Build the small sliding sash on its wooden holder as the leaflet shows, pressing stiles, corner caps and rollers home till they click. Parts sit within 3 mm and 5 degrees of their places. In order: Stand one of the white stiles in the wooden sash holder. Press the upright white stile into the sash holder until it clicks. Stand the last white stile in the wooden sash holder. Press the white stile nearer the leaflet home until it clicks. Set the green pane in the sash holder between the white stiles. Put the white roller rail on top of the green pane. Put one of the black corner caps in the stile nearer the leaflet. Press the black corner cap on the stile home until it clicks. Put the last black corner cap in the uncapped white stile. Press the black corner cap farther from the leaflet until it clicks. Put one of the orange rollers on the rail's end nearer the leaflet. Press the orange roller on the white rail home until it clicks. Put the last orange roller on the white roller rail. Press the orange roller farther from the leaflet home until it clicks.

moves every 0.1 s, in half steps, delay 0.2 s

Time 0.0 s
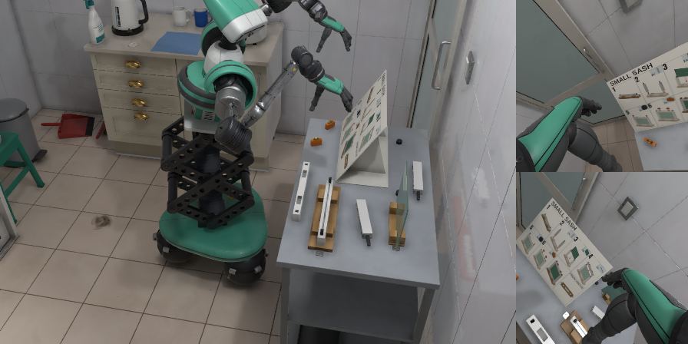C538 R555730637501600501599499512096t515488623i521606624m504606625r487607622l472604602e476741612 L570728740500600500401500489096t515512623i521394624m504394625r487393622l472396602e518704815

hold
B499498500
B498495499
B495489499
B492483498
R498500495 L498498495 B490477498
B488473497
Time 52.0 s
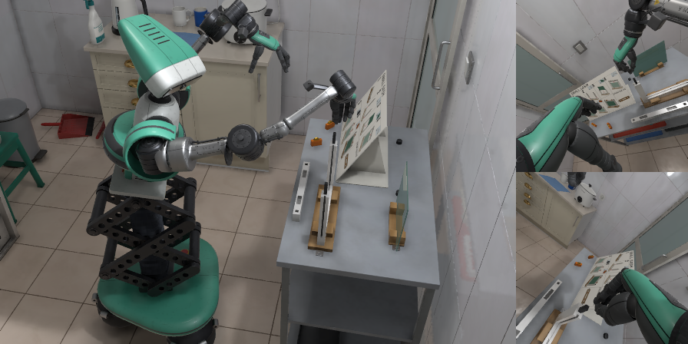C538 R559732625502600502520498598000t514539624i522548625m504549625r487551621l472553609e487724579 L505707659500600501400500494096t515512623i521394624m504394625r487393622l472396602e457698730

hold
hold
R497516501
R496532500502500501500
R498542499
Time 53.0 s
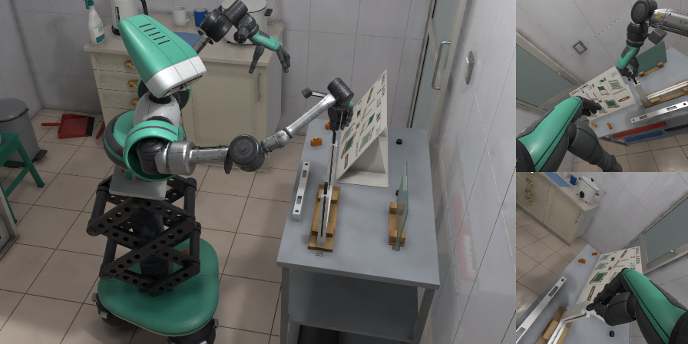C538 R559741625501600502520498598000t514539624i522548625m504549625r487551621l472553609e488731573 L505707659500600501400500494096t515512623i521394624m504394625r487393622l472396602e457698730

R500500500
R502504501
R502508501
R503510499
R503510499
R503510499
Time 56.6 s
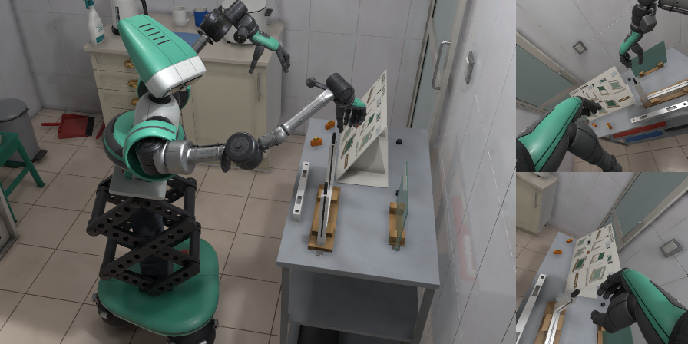C538 R567732612500600501563499577030t515525625i521569625m504569626r487569621l473571609e485725568 L505708659500600501400500494096t515512623i521394624m504394625r487393622l472396602e457698730

R509488480500516500500
hold
R500500500
hold
hold
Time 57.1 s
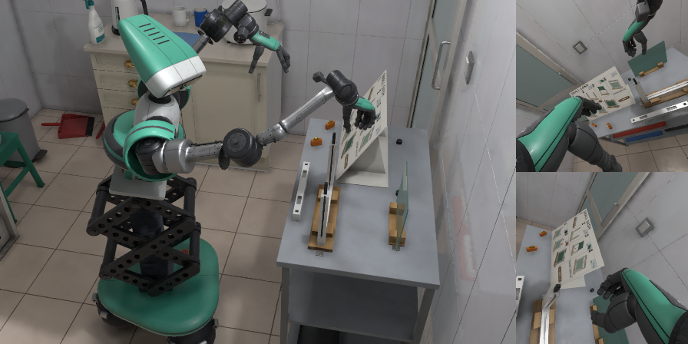C538 R571728606501600501576499565030t515525625i521569625m504569626r487570621l473572609e485723568 L505708659500600501400500494096t515512623i521394624m504394625r487393622l472396602e457698730

B501495498
B503486494
B506476491
B508467487
B510459484
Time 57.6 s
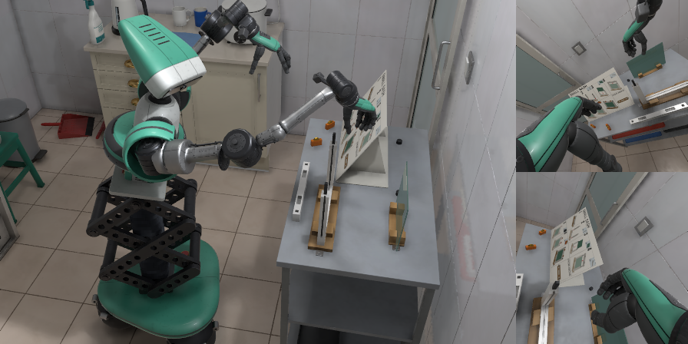C538 R571728602501600500577499564030t515525625i521569625m504569626r487570621l473572609e485723565 L506707655500600500400500495096t515512623i521394624m504394625r487393622l472396602e459698727

B512452481
B513446479
B514440477
B515436475
B516433474
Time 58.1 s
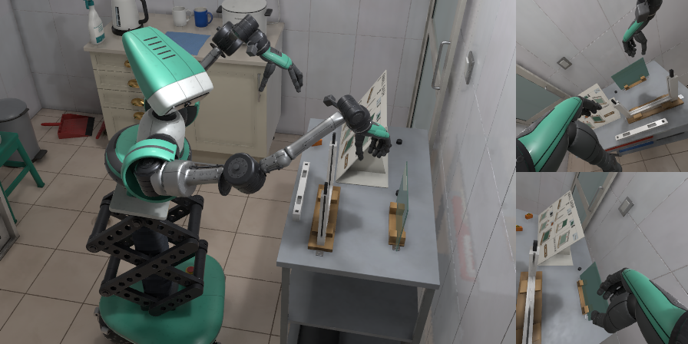C538 R576728560501600501581499558030t515525625i521569625m504569626r487570621l473572609e487723529 L515708618500600500400500502096t515512623i521394624m504394625r487393622l472396602e474698693

B516432473
B515432474
B515433474
B515435475
B514439476
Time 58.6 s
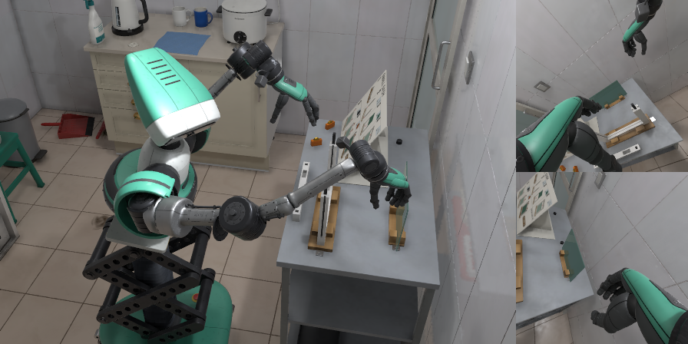C538 R578729512501600501586499551030t515525625i521569625m504569626r487570621l473572609e486723494 L522708575500600501401500511096t515512623i521394624m504394625r487393622l472396602e486698658

B513444478
B512451480
B510458483
B508466487
B506474490
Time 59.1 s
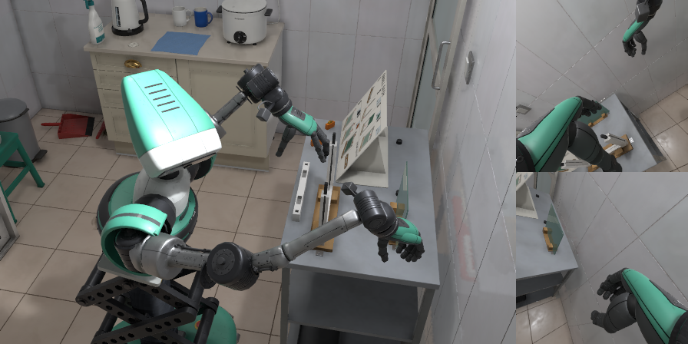C538 R574729464501600501590499543030t515525625i521569625m504569626r487570621l473572609e481723450 L524708531500600501402500520096t515512623i521394624m504394625r487393622l472396602e497698613

B505483493
hold
hold
hold
L498498505
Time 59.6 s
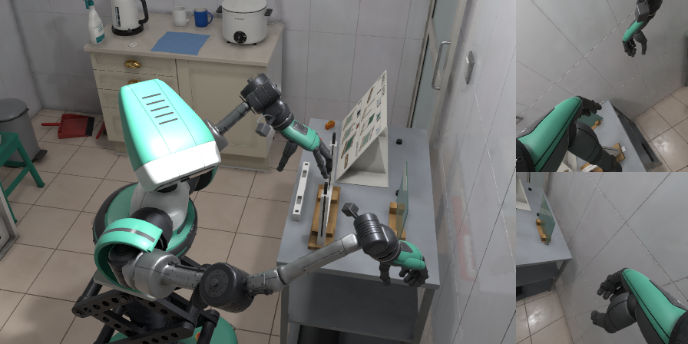C538 R573729452501600501591499541030t515525625i521569625m504569626r487570621l473572609e480723441 L525708521500600501402500522096t515512623i521394624m504394625r487393622l472396602e499698603

hold
hold
hold
hold
hold
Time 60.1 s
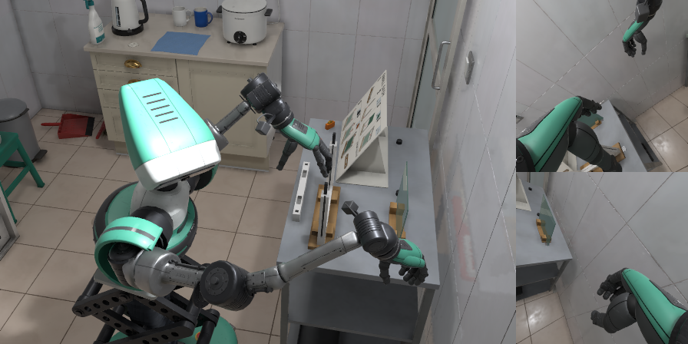C538 R573729453501600501591499541030t515525625i521569625m504569626r487570621l473572609e480723441 L524708522500600501402500522096t515512623i521394624m504394625r487393622l472396602e498698603

hold
hold
L521510512t500495501i500505501m500505500r500505500l500503502
L545522527t500490501i500510501m500511500r500511500l500508504
L567532541499498502500t500489501i500512501m500512500r500512500l500509504
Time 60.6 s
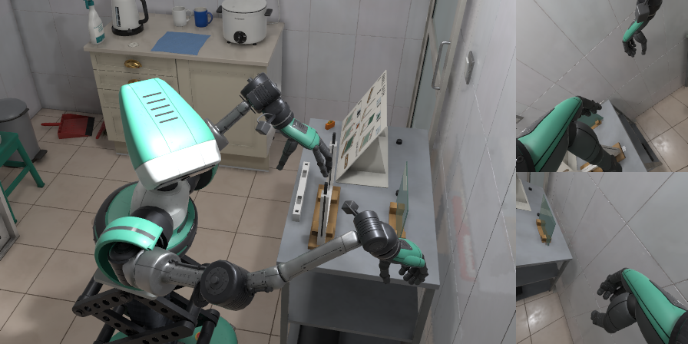C538 R573728453501600501591499541030t515525625i521569625m504569626r487570621l473572609e480723441 L526708523500600501402500522096t515511623i521396625m504395625r488395622l472396603e499699604

L582536548501498503500t500487500i500512500m500512500r500512500l501508504
L590538549501498503500t500488500i500511500m500512500r500512500l501506503
L590540547t500488500i500511500m500512500r500512500l500510502e508530526
L591542546502498501500t500487500i500511500m500512500r500512500l500510501e506532525
L589544547t500489500i500511500m500512500r500512500l500511500e507528519
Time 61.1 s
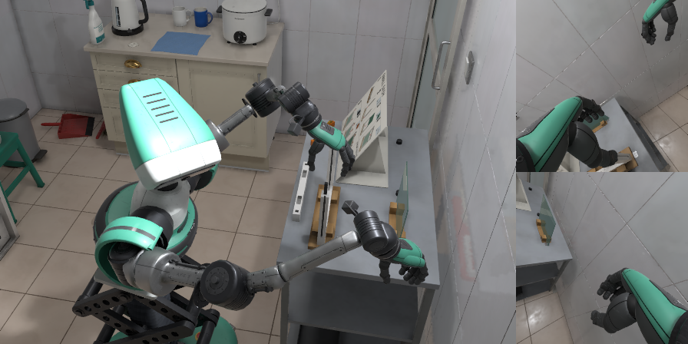C538 R573729453501600501591499541030t515525625i521569625m504569626r487570621l473572609e480723441 L544717534498600501402498521064t515493624i521414626m504413625r488413622l473408608e501706611

L589546547500498500500t500490500i500511500m500511500r500511500l500512500
L589544547t500497500i500506500m500505500r500505500l500506500
L588548548500500500500t500498500i500504500m500503500r500503500l500505500
L586548548t500501500l500503500
L584548547498500499500t500493499i500505499m500503500
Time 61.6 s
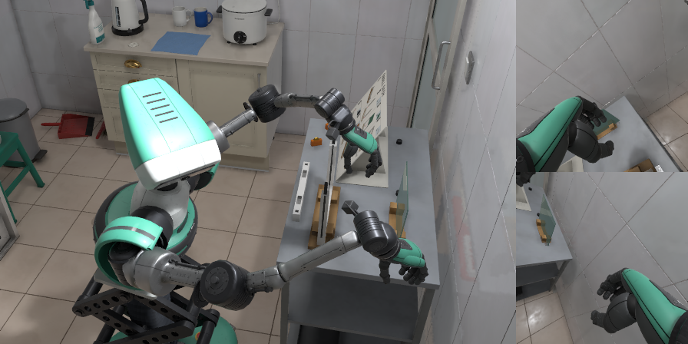C538 R573728453501600501591499541030t515525625i521569625m504569626r487570621l473572609e480723441 L568729546497600502402497520036t515479625i521429626m504429625r488428622l473425609e503714616

L583550549t500498500i500500499m500501500
L583552550t500495499i500502499m500502499e511522496
L580552551t500501500i500498500m500499500e511518490
L577552552501502498500i500498501e514520484
L575550552i500498501e514524480
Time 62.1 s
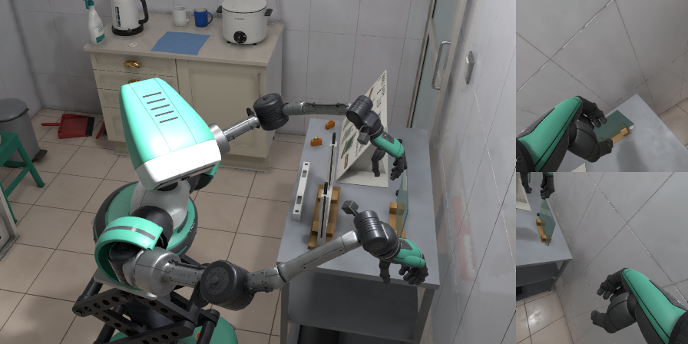C538 R573729453501600501591499541030t515525625i521569625m504569626r487570621l473572609e480723441 L591742560496600501402496520028t515475624i521432625m504431625r488429622l472428609e506722616

L570550549498500499500e514520473
L564548547
L551538538
L536532527
L518516513
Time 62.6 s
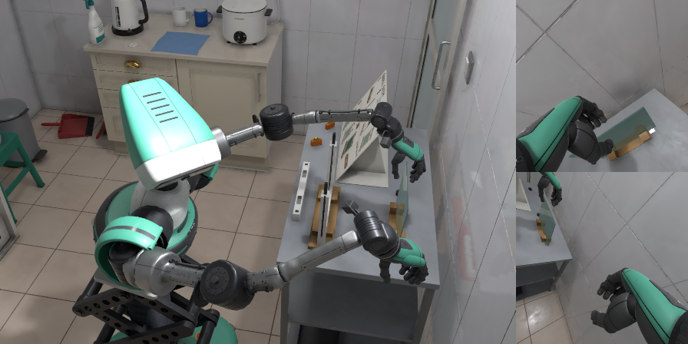C538 R573728453501600501591499541030t515525625i521569625m504569626r487570621l473572609e479723441 L610757575496600501402496521031t515476624i521430626m504430625r488430622l472428609e511728607

hold
hold
hold
L500498500
L500502500t500498500i500504500m500503500r500503500l500503500
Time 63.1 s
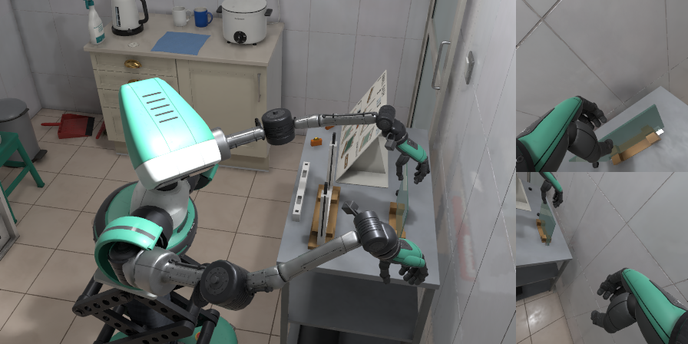C538 R573728453501600501591499541030t515525625i521569625m504569626r487570621l473572609e479723441 L613759576496600500402496521031t515476624i521430626m504430625r488430622l472428609e512729605

L499522502t500496500i500506500m500505500r500505500l500505500
L497544503502500501500i500506500m500505500r500505500l500505500
L496564505t500496500i500506500m500505500r500505500l500505500
L498572505t500497500i500506500m500505500r500505500l500505500
L498568505t500497500i500506500m500505500r500505500l500505500
L497556503t500497501i500506500m500505500r500505500l500505500
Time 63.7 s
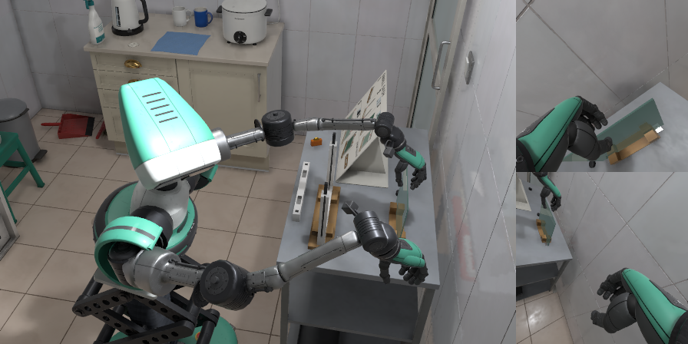C538 R573728453501600501591499541030t515525625i521569625m504569626r487570621l473572609e480723441 L612770577496600501402496521019t515472624i521438626m504437625r488436622l472434609e511735609

L496538498t500496501i500506500m500505500r500505500l500505500
L498522499t499495500i500507500m500505500r500505500l500505500
L500508500t499493500m500505500r500505500l500505500
L499502502t500493500m500505500r500505500l500505500
Lt501492498i500507498m500502499r500506500l500506500
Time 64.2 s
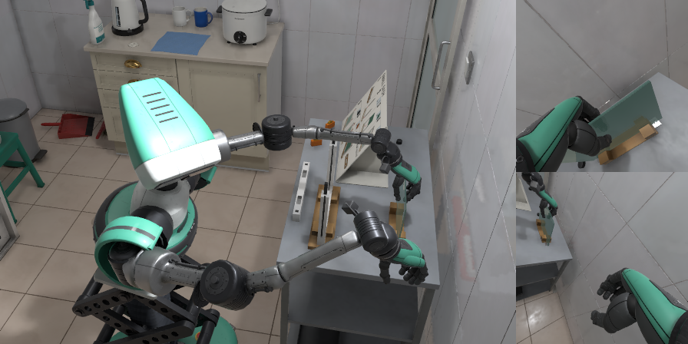C538 R573728453501600501591499541030t515525625i521569625m504569626r487570621l473572609e480723441 L612781577496600501402496521005t515466625i521447626m504445626r488444622l472443609e511739612

Lt503477490i498516493m500505497r500507500l501506500
Lt505463479i497524488m501509494r501506497
Lt506459475i499525486m501510494r501508496
Lt507459475i500526486l501503499
Lr501507497
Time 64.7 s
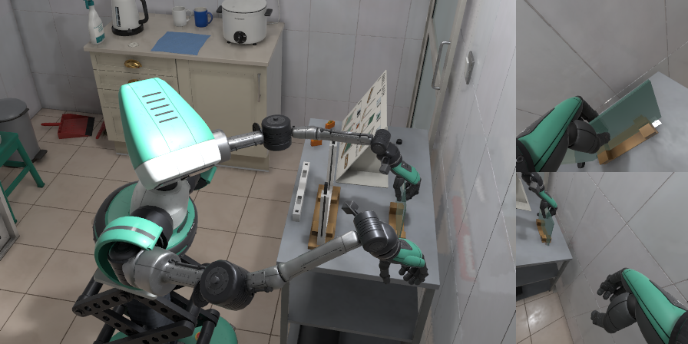C538 R573729453501600501591499541030t515525625i521569625m504569626r487570621l473572609e480723441 L612781578496600501402496521000t515462624i519449626m505449624r487449622l472450610e511739612

Lt506459476r502507497l500502499
Lm499509496
L499494497
L501474498
L501448498e501472492
L500422500
